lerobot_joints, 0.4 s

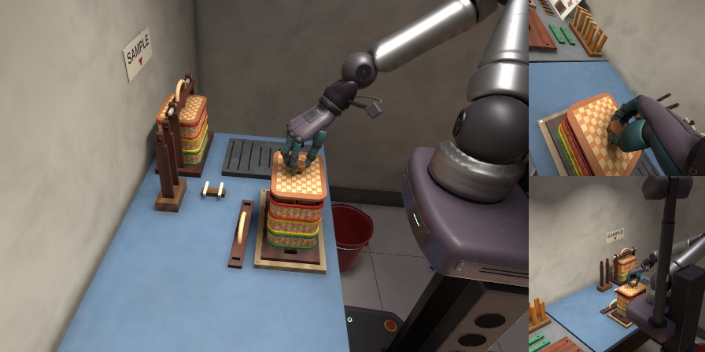R joints 105 58 75 132 -50 23 -32, 360 -114 227, 1 2 -100, 85 53 2, 20, tips 15 35 125, 22 71 128, 3 68 128, -10 40 66, -21 39 59. Torso joints 813. Base. Camera 398 548 717, 6 -77 -63, -99 -13 6
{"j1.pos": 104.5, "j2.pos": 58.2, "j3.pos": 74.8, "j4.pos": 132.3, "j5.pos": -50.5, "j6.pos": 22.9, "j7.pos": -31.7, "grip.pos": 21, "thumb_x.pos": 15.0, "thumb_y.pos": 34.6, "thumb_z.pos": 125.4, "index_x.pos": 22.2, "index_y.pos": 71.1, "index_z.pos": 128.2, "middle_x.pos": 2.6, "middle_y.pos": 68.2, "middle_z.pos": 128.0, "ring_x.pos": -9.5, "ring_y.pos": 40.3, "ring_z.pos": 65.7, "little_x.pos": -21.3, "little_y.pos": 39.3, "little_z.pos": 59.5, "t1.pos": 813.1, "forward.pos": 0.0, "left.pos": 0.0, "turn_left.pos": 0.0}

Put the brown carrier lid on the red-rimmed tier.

{"j1.pos": 103.5, "j2.pos": 58.7, "j3.pos": 72.3, "j4.pos": 132.4, "j5.pos": -51.8, "j6.pos": 20.9, "j7.pos": -31.8, "grip.pos": 6, "thumb_x.pos": 15.1, "thumb_y.pos": 45.5, "thumb_z.pos": 122.4, "index_x.pos": 22.0, "index_y.pos": 66.4, "index_z.pos": 127.3, "middle_x.pos": 3.2, "middle_y.pos": 62.6, "middle_z.pos": 126.3, "ring_x.pos": -9.5, "ring_y.pos": 40.3, "ring_z.pos": 65.8, "little_x.pos": -21.1, "little_y.pos": 39.3, "little_z.pos": 59.5, "t1.pos": 813.1, "forward.pos": 0.0, "left.pos": 0.0, "turn_left.pos": 0.0}
